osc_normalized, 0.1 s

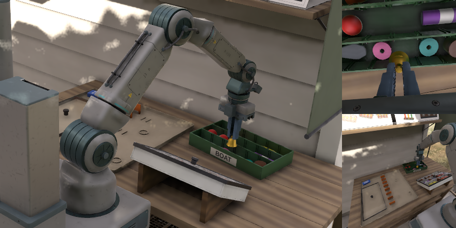R 615 -116 99, -1 1 -100, -15 -99 0, 10. Base. Camera -867 -868 895, 76 51 -41, 58 -81 7

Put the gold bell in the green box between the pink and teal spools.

[0.007, -0.012, -0.002, 0.000, 0.000, 0.000, 0.86, 0.000, 0.000, 0.000]
